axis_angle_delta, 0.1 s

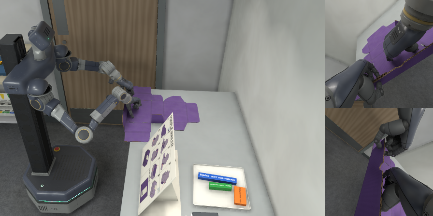R 567 -25 816, 28 -7 -96, 28 96 1, 53, tips 11 0 124, 13 92 125, 6 43 73, -10 41 65, -22 40 59. L 510 81 853, 0 0 -100, -100 -3 0, 2, tips 16 -34 106, 18 -56 113, 6 -45 71, -10 -40 62, -22 -40 56. Base. Camera 711 -1566 2001, 2 80 -60, 100 1 4

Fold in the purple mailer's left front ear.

right position: 0.0 -0.2 -1.2; rotation: -0.29 0.96 -0.07 0.9; gripper: 5.7; thumb: 0.4 -0.3 0.0; index: 0.2 0.3 0.0; middle: 0.0 0.0 0.0; ring: 0.0 0.0 0.0; little: 0.0 0.0 0.0
left position: -0.3 -0.1 1.9; rotation: 0.84 -0.50 0.22 0.3; gripper: 0.0; thumb: 0.1 -0.6 -0.3; index: -0.1 -0.1 0.0; middle: 0.0 0.1 -0.2; ring: 0.0 0.0 0.0; little: 0.0 0.0 -0.1
base: 0.0 0.0 0.0
